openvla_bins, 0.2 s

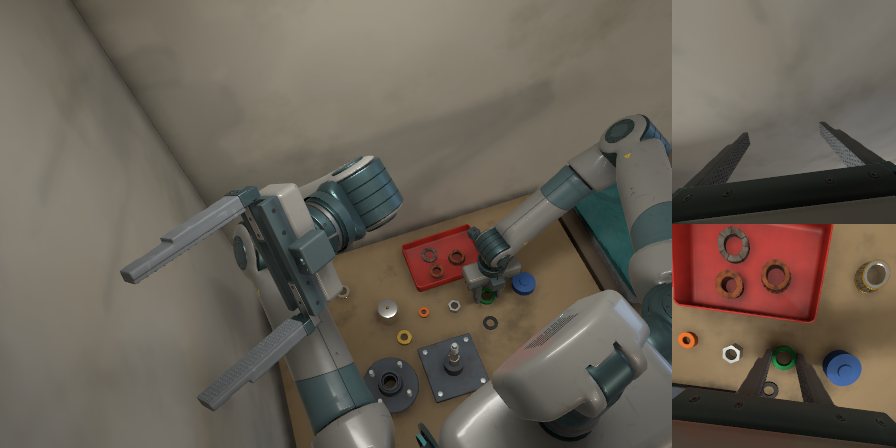R 394 186 1437, 16 52 84, 95 -30 0, 44. L -138 98 481, -66 51 -55, 37 86 35, 128. Camera 1379, -16 -52 -84

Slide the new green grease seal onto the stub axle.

128 128 128 127 128 128 67 128 128 128 128 128 128 255
